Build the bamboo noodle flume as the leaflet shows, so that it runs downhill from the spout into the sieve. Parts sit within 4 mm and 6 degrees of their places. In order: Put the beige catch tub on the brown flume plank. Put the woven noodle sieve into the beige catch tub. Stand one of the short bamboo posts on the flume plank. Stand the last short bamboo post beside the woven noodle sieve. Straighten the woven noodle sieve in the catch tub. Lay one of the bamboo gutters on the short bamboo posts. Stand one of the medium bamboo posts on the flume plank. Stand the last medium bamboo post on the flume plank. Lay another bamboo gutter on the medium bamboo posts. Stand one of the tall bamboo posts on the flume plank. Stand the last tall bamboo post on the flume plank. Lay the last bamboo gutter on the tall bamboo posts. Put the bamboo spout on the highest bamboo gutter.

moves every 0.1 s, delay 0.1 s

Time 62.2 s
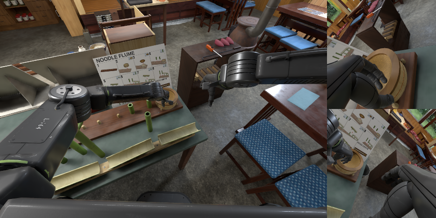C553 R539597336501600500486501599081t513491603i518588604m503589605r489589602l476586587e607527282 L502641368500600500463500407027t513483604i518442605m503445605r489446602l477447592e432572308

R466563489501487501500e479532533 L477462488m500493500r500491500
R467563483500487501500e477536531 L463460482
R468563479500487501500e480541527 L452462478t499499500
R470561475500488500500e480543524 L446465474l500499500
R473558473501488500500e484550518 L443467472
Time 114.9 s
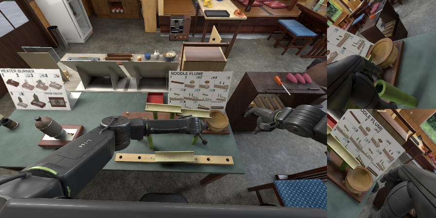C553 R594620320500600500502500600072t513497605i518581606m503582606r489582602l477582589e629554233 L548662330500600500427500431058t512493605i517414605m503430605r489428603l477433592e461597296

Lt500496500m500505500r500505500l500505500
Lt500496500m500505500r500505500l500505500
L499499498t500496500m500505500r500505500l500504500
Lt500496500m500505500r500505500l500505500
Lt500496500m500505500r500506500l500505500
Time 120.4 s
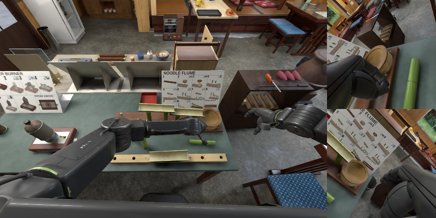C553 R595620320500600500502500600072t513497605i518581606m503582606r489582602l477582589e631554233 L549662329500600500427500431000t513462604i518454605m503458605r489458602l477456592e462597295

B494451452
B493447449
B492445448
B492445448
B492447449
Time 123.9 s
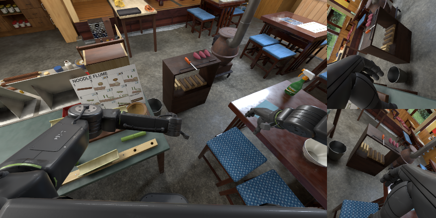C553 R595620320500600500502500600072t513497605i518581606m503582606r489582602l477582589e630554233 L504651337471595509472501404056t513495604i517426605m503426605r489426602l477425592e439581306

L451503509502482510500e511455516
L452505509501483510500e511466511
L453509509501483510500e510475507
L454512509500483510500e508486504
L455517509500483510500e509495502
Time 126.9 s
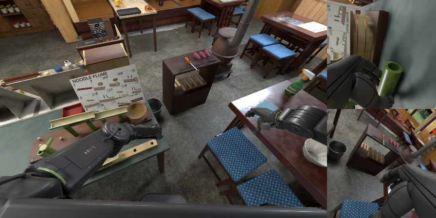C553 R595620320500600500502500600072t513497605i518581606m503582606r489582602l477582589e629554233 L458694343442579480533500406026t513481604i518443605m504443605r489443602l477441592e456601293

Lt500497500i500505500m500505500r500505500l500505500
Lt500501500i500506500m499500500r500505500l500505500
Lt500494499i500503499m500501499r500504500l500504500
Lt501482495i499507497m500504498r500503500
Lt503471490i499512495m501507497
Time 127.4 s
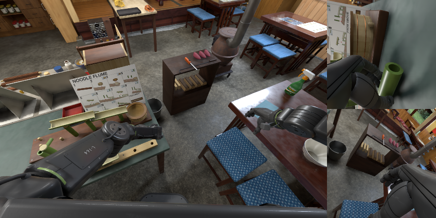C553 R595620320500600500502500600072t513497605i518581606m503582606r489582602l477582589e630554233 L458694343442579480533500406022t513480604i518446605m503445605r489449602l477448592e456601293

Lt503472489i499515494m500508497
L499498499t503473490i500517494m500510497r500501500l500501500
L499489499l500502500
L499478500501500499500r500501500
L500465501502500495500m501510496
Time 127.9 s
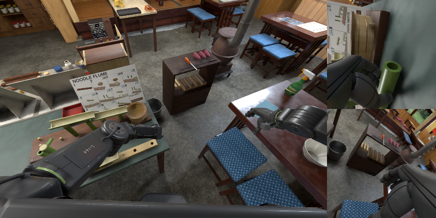C553 R595620320500600500502500600072t513497605i518581606m503582606r489582602l477582589e629554233 L458691343442579480533500406019t513477604i519445605m503445605r489451602l477450592e453599295

L501454504504499490500
L502448506505499485500
L504446508506499481500e450455520
L505448510507499479500e453457514
L505450510507498479500e458461509
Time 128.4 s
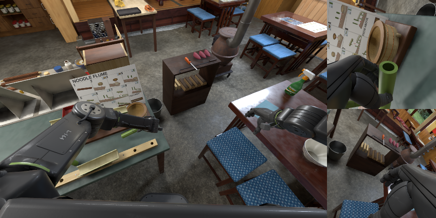C553 R595620320500600500501500600072t513497605i518581606m503582606r489582602l477582589e630554233 L460673346458590486534501406019t513477604i520445605m503446605r489451602l477450592e435583304

L505452510507498478500
L505453510507498478500
L505453510508499478500
L505453510508499479500
L505452511508499479500e466476492
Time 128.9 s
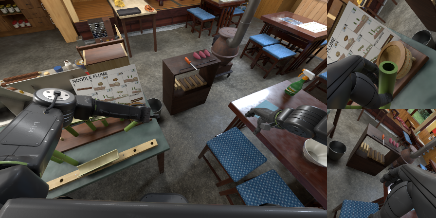C553 R595620320500600500501500600072t513497605i518581606m503582606r489582602l477582589e630554233 L463656350486599495536500407019t513477604i520445605m503446605r489451602l477450592e419572304

L505451512508499479500e468475491
L505454511507499481500
L505459509506499484500
L503471506t504474490i497518493
hold
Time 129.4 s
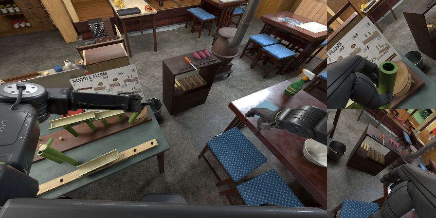C553 R595620320500600500502500600072t513497605i518581606m503582606r489582602l477582589e630554233 L466639355509599504537500407019t513477604i519445605m503446605r489451602l477450592e408564300

hold
L500497500500500499500
hold
hold
hold
Lt501474490 B500505503
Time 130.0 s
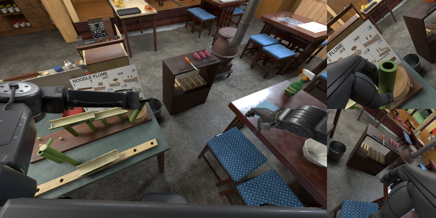C553 R595620320500600500502500600072t513497605i518581606m503582606r489582602l477582589e630554233 L467637355511599504537500407019t514477604i517445605m503446605r489451602l477450592e408563300

B500513508
B499523514
B499532520
L494500498 B498541525
B498548530
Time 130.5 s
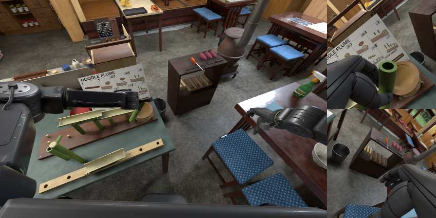C553 R594620320499600500501500600072t513497605i518581606m503582606r489582602l477582589e625554235 L465637355511599504537500407019t514477604i517445605m503446605r489451602l477450592e402563299

B497554534
B497559537
B496564539
B496567541
Lt500474490 B496568543
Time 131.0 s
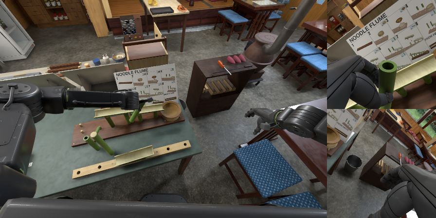C553 R594620320499600500502500600072t513497605i518581606m503582606r489582602l477582589e625554235 L466637355511599504537500407019t514477604i517445605m503446605r489451602l477450592e402563298

B496568543
B496567541
B496564539
B497560537
B497555534
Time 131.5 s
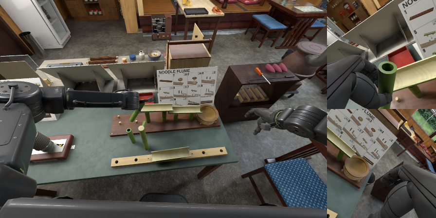C553 R595620320500600500502500600072t513497605i518581606m503582606r489582602l477582589e627554234 L467637355511599504537500407019t512477604i517445605m503446605r489451602l477450592e404563298

B497548530
B498540526
B499532521
B499524515
B500514508
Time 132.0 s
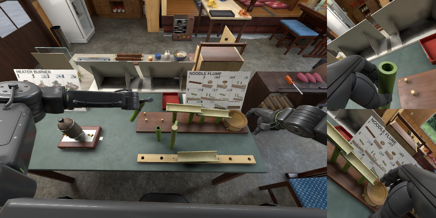C553 R595620320500600500502500600072t513497605i518581606m503582606r489582602l477582589e630554233 L467637355512599504537500407019t512477604i517445605m503446605r489451602l477450592e408563300

hold
hold
hold
hold
Lt503475490
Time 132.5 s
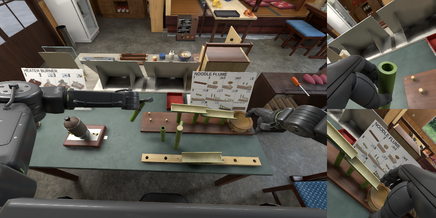C553 R595620320499600500502500600072t513497605i518581606m503582606r489582602l477582589e629554233 L466637355511599504537500407019t512477604i517445605m503446605r489451602l477450592e407563300

hold
hold
hold
hold
L503506503503500494500
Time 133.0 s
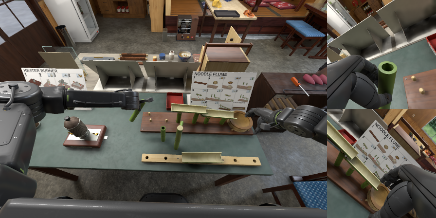C553 R595620320500600500502500600072t513497605i518581606m503582606r489582602l477582589e630554233 L467637355511599504537500407019t512477604i517445605m503446605r489451602l477450592e408563300

L505513507505499487500
L506519510507499481500
L506521511509499479500
L506520511509499478500
L506520510510499477500
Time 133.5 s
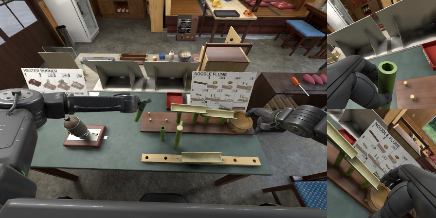C553 R595620320500600500502500600072t513497605i518581606m503582606r489582602l477582589e630554233 L470643359529595512538500408019t512477604i517445605m503446605r489451602l477450592e406571297

L506519510510499477500
L506520509510499477500e498531485
L506520510510499477500
L506521510510499477500t504475491m501510496
L508522511510499477500
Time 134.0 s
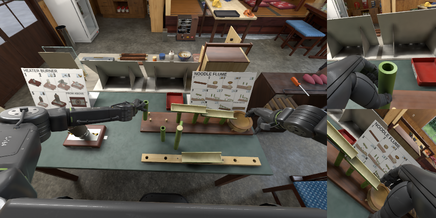C553 R595620320500600500502500600072t513497605i518581606m503582606r489582602l477582589e630554233 L474650364556579524539500408019t512477604i517445605m503446605r489451602l477450592e405583291

L507524511509499478500e516552473
L504519507506499484500
hold
L499506500502499496500
L499502499t502478492i500516495m501508497
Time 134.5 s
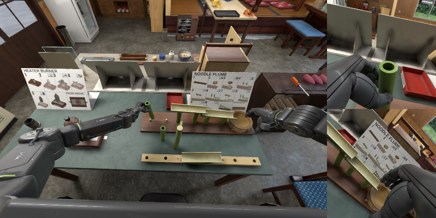C553 R595620320500600500502500600072t513497605i518581606m503582606r489582602l477582589e630554233 L476657368572563531540499408019t513477604i517445605m503446605r489451602l477450592e409597284

Lt501483495i500513496m501507498
hold
Lm500507497
L500498499499500504500
L500498498498500508500
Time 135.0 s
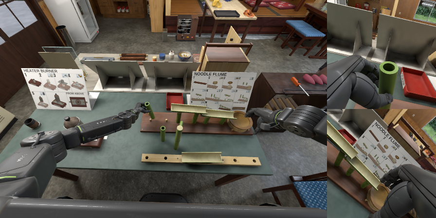C553 R595620320500600500502500600072t513497605i518581606m503582606r489582602l477582589e630554233 L477657368572562532540500409020t513478604i518445605m503446605r489451602l477450592e409597284

L500498498497500512500
L499499498497500512500
L499499498497500509500t502480494i499513496
Lt502478493i499514495
L499499499499500503500
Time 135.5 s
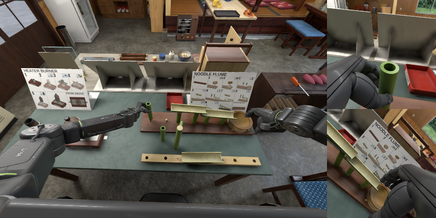C553 R595620320500600500502500600072t513497605i518581606m503582606r489582602l477582589e630554233 L476657368563572529540502409020t513478604i518445605m503446605r489451602l477450592e409592288

hold
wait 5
L500499499
hold
hold
L499498499500500499500
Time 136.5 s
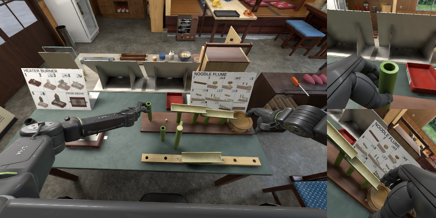C553 R595620320500600500502500600072t513497605i518581606m503582606r489582602l477582589e630554233 L477657368562573529540502408019t513478604i517445605m503446605r489451602l477450592e410592289

L499498499500500498500
L499499499
L499502499
L499504499
L499506499
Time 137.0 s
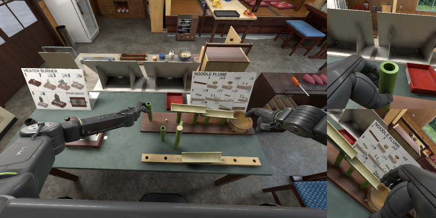C553 R595620320500600500502500600072t513497605i518581606m503582606r489582602l477582589e630554233 L477658368563572529540501408019t513478604i517445605m503446605r489451602l477450592e410592288

L499506498
L499507498
L499507498
L499507499
L499507499
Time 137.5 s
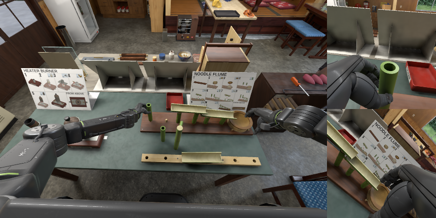C553 R595620320500600500502500600072t513497605i518581606m503582606r489582602l477582589e630554233 L477661368563572529540501408019t513478604i517445605m503446605r489451602l477450592e411594287

L499507499
L499507499t501479493
L499508499
L500507499
L500507499
